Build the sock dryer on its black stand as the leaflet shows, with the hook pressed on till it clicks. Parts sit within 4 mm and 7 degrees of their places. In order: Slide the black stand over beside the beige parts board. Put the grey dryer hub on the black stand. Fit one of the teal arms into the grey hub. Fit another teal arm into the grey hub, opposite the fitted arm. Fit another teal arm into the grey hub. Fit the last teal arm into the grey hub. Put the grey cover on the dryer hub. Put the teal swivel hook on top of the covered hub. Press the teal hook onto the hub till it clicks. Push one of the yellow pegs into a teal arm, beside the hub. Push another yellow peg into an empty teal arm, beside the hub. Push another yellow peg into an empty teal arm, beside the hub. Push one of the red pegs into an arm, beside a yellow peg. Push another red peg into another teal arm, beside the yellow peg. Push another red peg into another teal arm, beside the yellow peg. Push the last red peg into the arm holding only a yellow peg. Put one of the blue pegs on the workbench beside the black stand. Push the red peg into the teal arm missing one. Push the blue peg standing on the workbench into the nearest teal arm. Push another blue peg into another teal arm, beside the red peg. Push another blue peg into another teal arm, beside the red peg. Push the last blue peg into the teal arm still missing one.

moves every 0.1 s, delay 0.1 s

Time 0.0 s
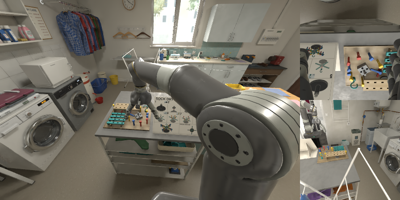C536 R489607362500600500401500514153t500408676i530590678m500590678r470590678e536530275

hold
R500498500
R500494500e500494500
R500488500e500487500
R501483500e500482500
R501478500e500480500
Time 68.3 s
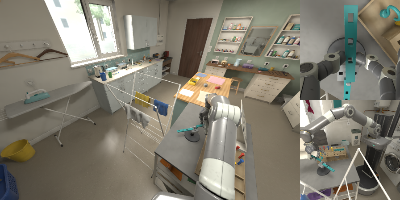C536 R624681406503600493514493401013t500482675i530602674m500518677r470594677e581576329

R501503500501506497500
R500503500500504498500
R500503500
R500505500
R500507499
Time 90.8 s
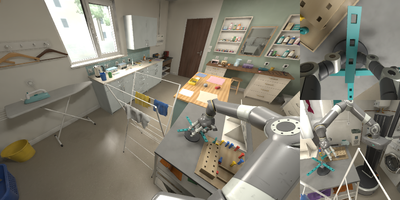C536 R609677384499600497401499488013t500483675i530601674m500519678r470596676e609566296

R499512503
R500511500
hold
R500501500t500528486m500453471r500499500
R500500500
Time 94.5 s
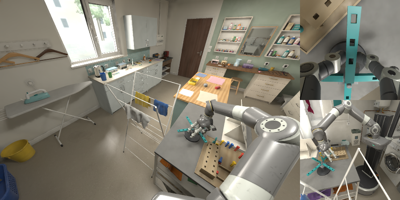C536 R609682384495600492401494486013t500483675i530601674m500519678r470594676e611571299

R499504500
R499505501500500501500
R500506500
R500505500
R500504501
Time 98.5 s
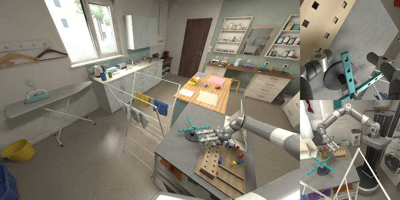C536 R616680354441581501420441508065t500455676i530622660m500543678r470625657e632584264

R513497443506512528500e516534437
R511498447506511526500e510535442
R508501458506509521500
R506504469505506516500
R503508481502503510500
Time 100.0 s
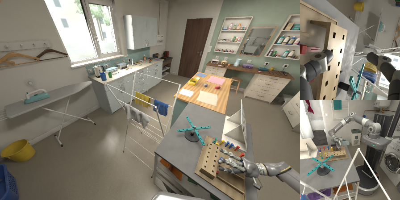C536 R622689323412540526461409512065t500455676i530622660m500543678r470625657e638609236

R500521500
R500517500
R500512500
R500508500
R500506500
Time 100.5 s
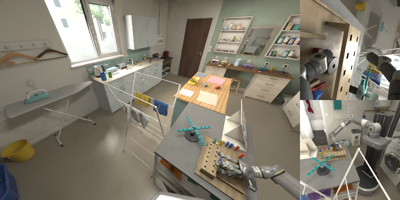C536 R623698323412540526461409512065t500455676i530622660m500543678r470625657e639614237

R500504500
hold
Rt500497500
hold
R498500500t500496500
R491501500
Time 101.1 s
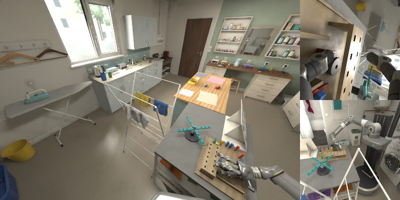C536 R622700323412541526461409512064t500457675i530622660m500543678r470625657e639614237

R484501501t500495501
R480501501
R480501501t500494501
R484501500t500494501
R490501500t500493501
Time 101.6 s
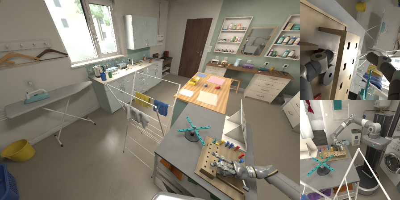C536 R613700324413541526461409512064t500456676i530622660m500543678r470625657e639612235

R497497499
R503494498t500493501
R511495496t500494500
R518497495t500499500
R517497495t500503500
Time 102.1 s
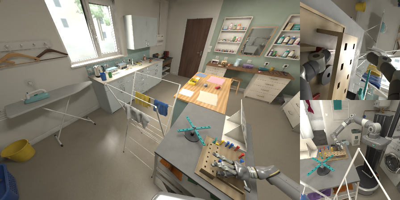C536 R617698322413541526461409512070t500450676i530622660m500543678r470625657e639611234

R512493497
R506484498t500504499
R501476500e497487495
R499473500
R500474500
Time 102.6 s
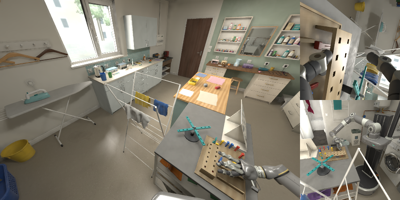C536 R621688321413541526461409512066t500455676i530622660m500543678r470625657e637606233

R500480500
R500487500
R500493500
hold
hold
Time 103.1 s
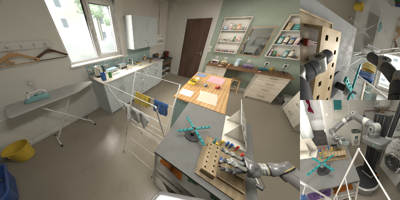C536 R621681321412541526461409512065t500455676i530622660m500543678r470625657e636602232

hold
R500490500
R500479500
R499472500
R499471500
R500478500
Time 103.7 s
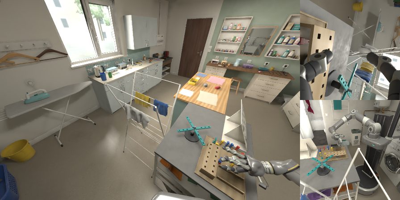C536 R621672321413541526461409512065t500455676i530622660m500543678r470625657e634595231

R500486500
R500493500
hold
hold
hold
R497495505497495495500
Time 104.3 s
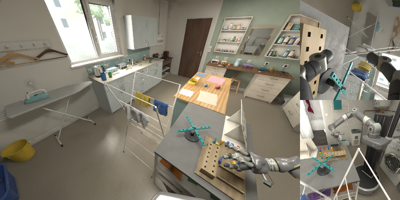C536 R621667321412541526461409512065t500455676i530622660m500543678r470625657e633593230

R494488510494489490500
R490482516490484484500
R488479520488480479500
R486476522489477476500
R485476522490476474500
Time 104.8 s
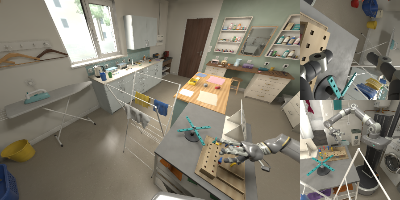C536 R617659328424565495435425510066t500455676i530621660m500543678r470625657e626573253

R484475521492476473500
R484475520494476474500e465464540
R484476520495477473500e463467534
R484478520497477473500
R484479518499478474500
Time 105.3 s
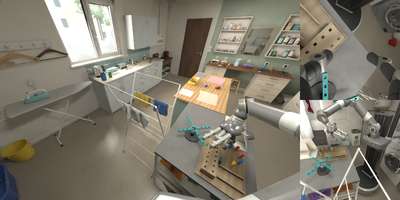C536 R609645339482590461407471477066t500455676i530622660m500543678r470625657e606553273

R485481516500480477500
R489485513501485482500
R493492510502489487500
R495501506501494493500
R497506503
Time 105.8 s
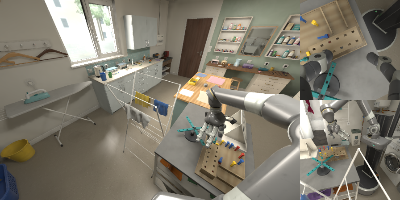C536 R604639346519591463412500453066t500455676i530622660m500543678r470625657e592544279

R499506501
hold
hold
hold
R503501498501508500500
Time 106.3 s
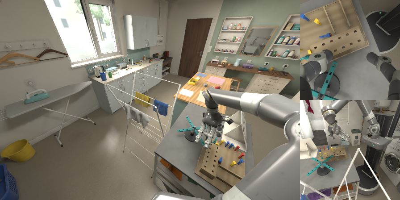C536 R604641346520591463412500453066t500455676i530622660m500543678r470625657e593544279

R506504494501517501500e509505497
R509506490501525501500e513507494
R511507487502532500500e513506490
R511508486503535500500e513505486
R511508485503536500500
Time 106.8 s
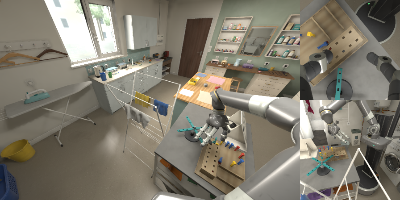C536 R607643341502592460400501495066t500455676i530622660m500543678r470625657e599547275

R511508485503536500500
R511508485503536500500
R511508484502536500500
R510507484502536499500e502497476
R509507485502536498500
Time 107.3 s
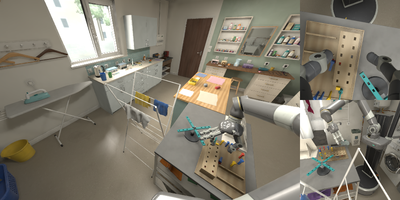C536 R613648333479594472421500562066t500455676i530622660m500543678r470625657e601546263

R509508485502536498500
R509508485502536498500
R510508484502536498500
R509508484501535498500e484490481
R509508485500536497500e482490484
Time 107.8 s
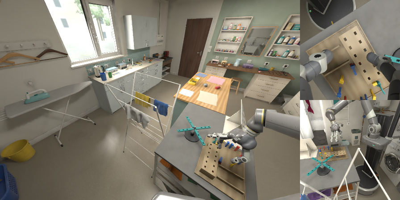C536 R618653325470595494480500598066t500455676i530622660m500543678r470625657e594541252

R509508486500536497500e478488489
R508507485500536498500e471484499
R508507485500535498500e468484507
R508508486499535497500e469487509
R508508486499536497500
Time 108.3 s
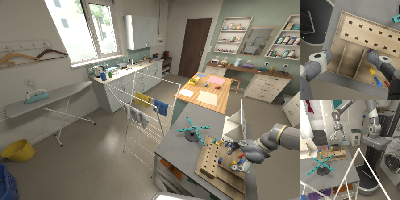C536 R623657318477597512548500587066t500455676i530622660m500543678r470625657e580534252

R508507486499536497500
R508507486498536498500
R508508487498536499500
R509508488498535499500
R508508487497535499500
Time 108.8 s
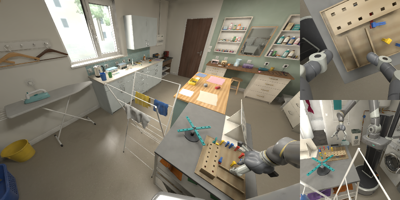C536 R628662310494598520596501528066t500455676i530622660m500543678r470625657e570531254

R508508487497536499500
R508508488497536499500
R509508487497536500500
R509508487497536500500
R509508488498536501500
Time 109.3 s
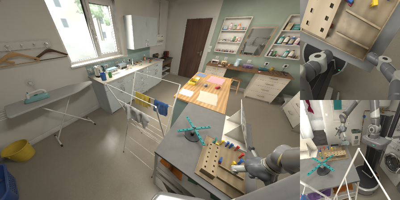C536 R633666303505599515594500465066t500455676i530622660m500543678r470625657e568530257

R509508488498536501500
R510508488497536501500e509502502
R509508488498536502500
R510508487498536502500
R510508487498536502500
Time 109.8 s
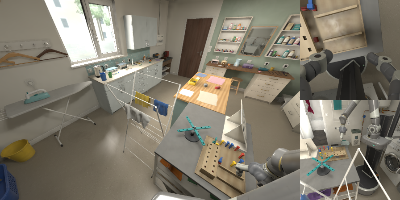C536 R639672295509599505543500409066t500455676i530622660m500543678r470625657e573532259

R510508487499536502500
R510508487500536502500
R510508487500536502500
R510508487500536502500
R510508486500536502500e514506502
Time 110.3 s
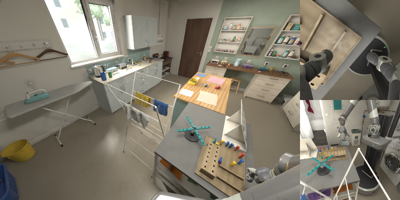C536 R644676288506600500480501402066t500455676i530622660m500543678r470625657e580534262

R510508486500536502500
R510508485501535502500
R510508487502534502500
R508508489501531501500
R506509491501525500500
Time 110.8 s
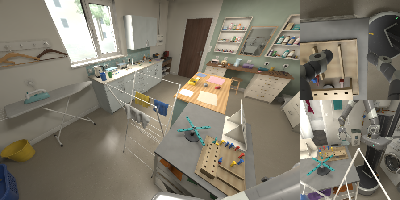C536 R650681280500600499419500442066t500455676i530622660m500543678r470625657e587538263

R504511494501514500500
R502512496
R501508498500500500500
hold
hold
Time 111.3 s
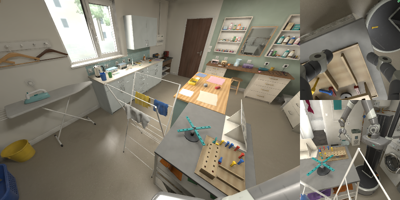C536 R651686278500600500412500452066t500455676i530622660m500543678r470625657e590540264

hold
hold
R496499509502497501500
R490497521504492503500e500499494
R485496533507487505500
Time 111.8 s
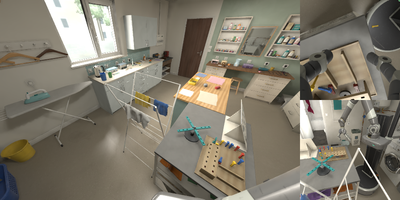C536 R649685283498600503415500447066t500455676i530622660m500543678r470625657e590539263

R482495541509484506500
R480495543509483507500
R481495541508484508500
R485498533507487507500
R489503524505491505500
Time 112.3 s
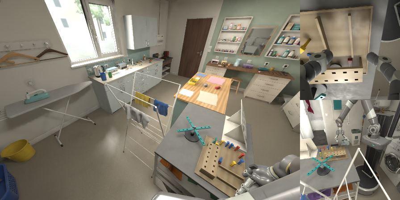C536 R638683305482597515435500424066t500455676i530622660m500543678r470625657e593541263

R494507514
R497509506501499501500
R499506501
hold
hold
